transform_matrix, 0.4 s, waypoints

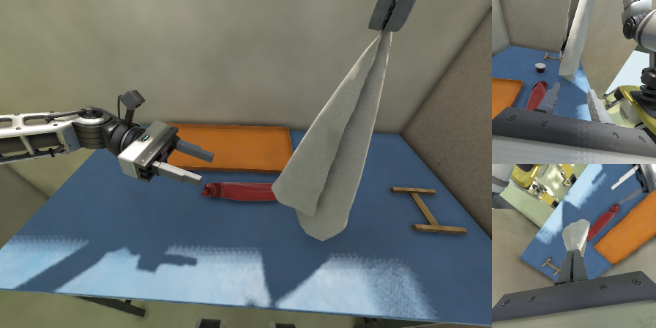R 324 -108 440, 0 0 -100, 58 81 0, 2. L 359 98 207, -18 -95 -26, -98 19 0, 50. Base. Camera 121 4 460, 70 3 -71, 4 -100 0
right matrix: -0.813 0.582 -0.004 0.324 0.582 0.813 0.003 -0.108 0.005 0.000 -1.000 0.440; gripper: 0.002
left matrix: -0.048 -0.982 -0.181 0.359 -0.259 0.187 -0.947 0.098 0.965 0.001 -0.264 0.207; gripper: 0.050
base: 0.000 0.000 0.000

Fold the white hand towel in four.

right matrix: -0.813 0.583 -0.004 0.324 0.583 0.813 0.003 -0.108 0.005 0.000 -1.000 0.440; gripper: 0.000
left matrix: -0.049 -0.982 -0.183 0.359 -0.261 0.189 -0.947 0.098 0.964 0.001 -0.265 0.208
